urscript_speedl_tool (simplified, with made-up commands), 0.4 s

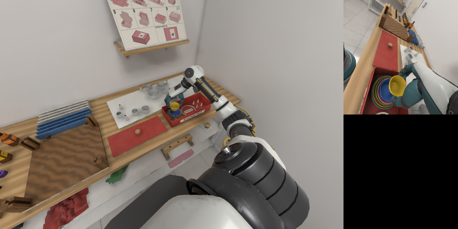R 27 494 520, 0 100 0, -99 0 -13, 56, tips 16 11 125, 24 83 126, 6 82 125, -10 42 58, -22 41 52. Base. Camera 608, 1 75 66, 100 -2 0

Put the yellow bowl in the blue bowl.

speedl(in_tool([0.011, -0.010, 0.035, 0.00, -0.01, -0.07]), a=5)
rq_move(144)
set_thumb([0.000, 0.000, 0.000])
set_index([0.000, 0.000, 0.000])
set_middle([0.000, 0.000, 0.000])
set_ring([0.000, 0.000, 0.000])
set_little([0.000, 0.000, 0.000])
set_base([0.000, 0.000, 0.000])
